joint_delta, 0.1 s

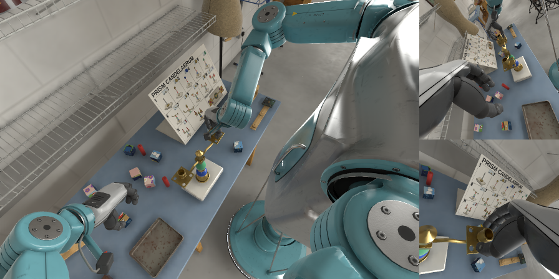R joints 77 8 -113 103 44 -98 139, 386 -44 250, 0 0 -100, 83 -56 0, 35, tips 15 22 124, 24 72 125, 6 72 125. L joints 88 77 -101 101 119 -53 -61, 401 339 363, 0 0 -100, -33 94 0, 40, tips 15 -19 124, 24 -74 126, 6 -74 125. Torso joints 498. Base. Camera 145 347 875, 31 -46 -83, -85 -52 -3

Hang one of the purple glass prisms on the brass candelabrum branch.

R560560422591396659346501t500500500i500500500m500500500 L500500500500499500501501t500500500i500500500m499501500 B500500500
